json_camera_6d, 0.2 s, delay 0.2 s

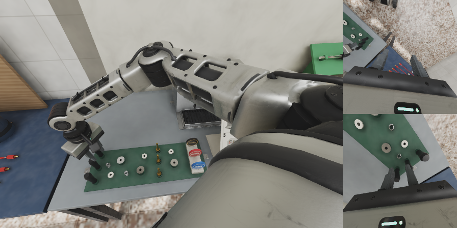R -282 149 512, 0 68 73, -39 67 -63, 30. L -432 189 73, 0 68 74, -75 48 -45, 61. Base. Head -42 47. Camera 1341, 0 -68 -73
{"right": {"position": [-0.282, 0.149, 0.512], "rotation": [0.921, 0.283, -0.269, -0.390, 0.674, -0.627], "gripper": 0.030}, "left": {"position": [-0.432, 0.189, 0.073], "rotation": [0.661, 0.553, -0.507, -0.750, 0.485, -0.450], "gripper": 0.061}, "base": [0.000, 0.000, 0.000], "head": [-0.726, 0.821]}

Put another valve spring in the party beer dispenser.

{"right": {"position": [-0.279, 0.168, 0.531], "rotation": [0.920, 0.284, -0.269, -0.391, 0.674, -0.627], "gripper": 0.030}, "left": {"position": [-0.432, 0.189, 0.073], "rotation": [0.662, 0.553, -0.507, -0.750, 0.485, -0.450], "gripper": 0.061}, "base": [0.000, 0.000, 0.000], "head": [-0.723, 0.821]}
